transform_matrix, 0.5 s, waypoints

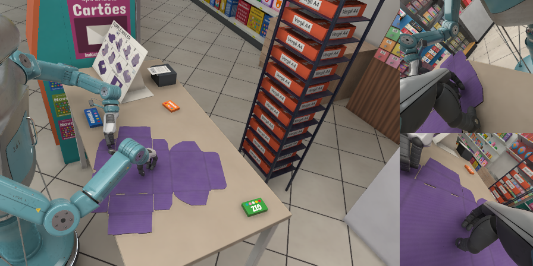R 573 3 17, 0 -1 -100, 57 82 0, 27, tips 15 24 124, 21 65 124, 4 68 125. L 418 174 -1, 2 -8 -100, -8 99 -9, 30, tips 16 -15 107, 16 -77 108, 6 -44 74. Base. Camera 567 -792 897, 19 74 -64, 98 -13 13
right matrix: -0.820 0.573 0.003 0.573 0.573 0.820 -0.008 0.003 -0.007 -0.005 -1.000 0.017; gripper: 0.027; thumb: 0.015 0.024 0.124; index: 0.021 0.065 0.124; middle: 0.004 0.068 0.125
left matrix: -0.997 -0.080 0.017 0.418 -0.082 0.993 -0.085 0.174 -0.010 -0.086 -0.996 -0.001; gripper: 0.030; thumb: 0.016 -0.015 0.107; index: 0.016 -0.077 0.108; middle: 0.006 -0.044 0.074
base: 0.000 0.000 0.000

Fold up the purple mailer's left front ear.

right matrix: -0.819 0.573 -0.003 0.575 0.573 0.819 -0.002 0.002 0.001 -0.003 -1.000 0.015; gripper: 0.032; index: 0.022 0.074 0.126; middle: 0.004 0.070 0.125
left matrix: -0.996 -0.089 0.012 0.420 -0.090 0.992 -0.085 0.174 -0.004 -0.086 -0.996 -0.002; gripper: 0.026; thumb: 0.015 -0.019 0.106
base: 0.000 0.001 0.000
